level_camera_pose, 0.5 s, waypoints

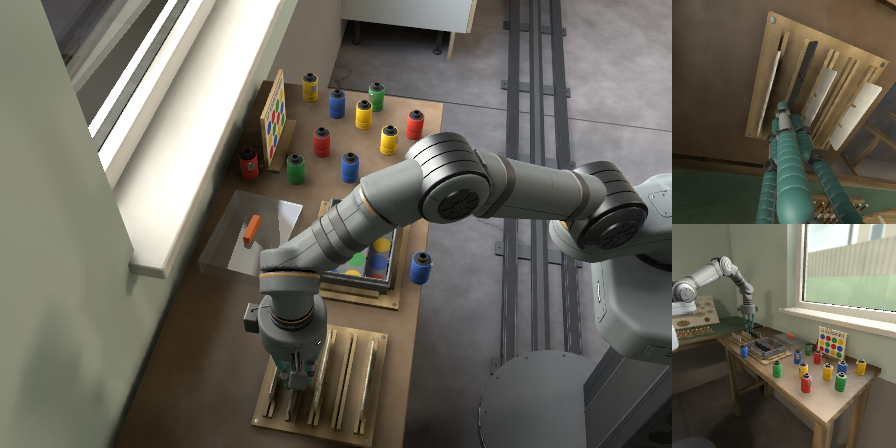R -52 999 494, 0 100 0, 65 0 76, 21. Base. Camera 1046, 1 77 63, 100 -1 0
R487750373500600500565500576021 B500500500

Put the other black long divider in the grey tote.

R487750374499600500565500576000
